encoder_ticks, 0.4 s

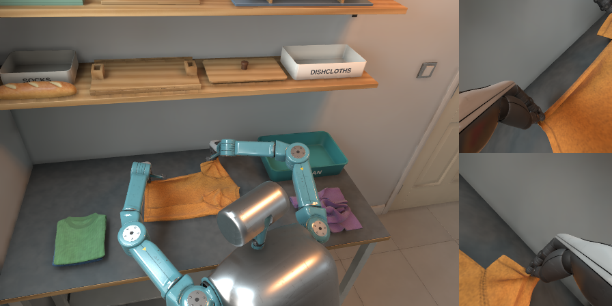R joints 138 33 -115 84 65 -64 76, 752 -226 884, 19 -5 -98, 94 -28 20, 0, tips 9 47 123, 21 42 123, 2 54 127. L joints 114 15 -80 51 75 -56 14, 803 87 857, 12 -6 -99, -91 40 -14, 0, tips 13 -49 122, 21 -43 123, 3 -49 125. Torso joints 80. Base. Camera -243 492 1950, 59 -48 -64, -59 -81 7
3613,2418,743,3007,2792,1316,2918,0,9,47,123,21,42,123,2,54,127,3348,2220,1139,2629,2905,1412,2212,0,13,-49,122,21,-43,123,3,-49,125,80,0,0,2048

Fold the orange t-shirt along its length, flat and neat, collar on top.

3609,2421,742,3009,2783,1325,2918,0,19,77,106,17,24,112,5,37,118,3347,2223,1138,2634,2902,1414,2215,0,19,-76,106,18,-26,113,5,-37,119,80,0,0,2048
